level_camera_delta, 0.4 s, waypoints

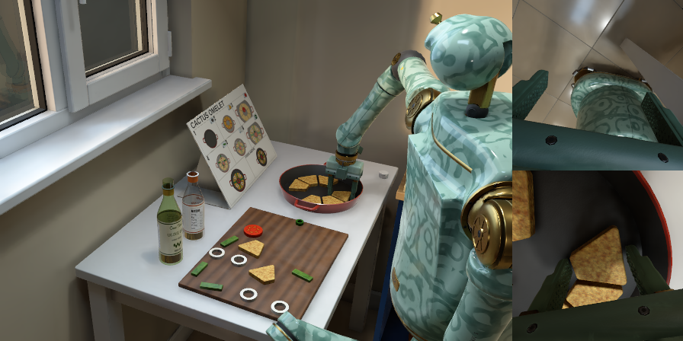R 313 882 1552, 0 100 0, 92 0 -39, 64. L 93 953 764, 0 100 0, 4 0 100, 110. Base. Camera 1662, 2 46 89, 100 -4 0

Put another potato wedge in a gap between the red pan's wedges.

R500495500500500500506 L500500500 B500500500
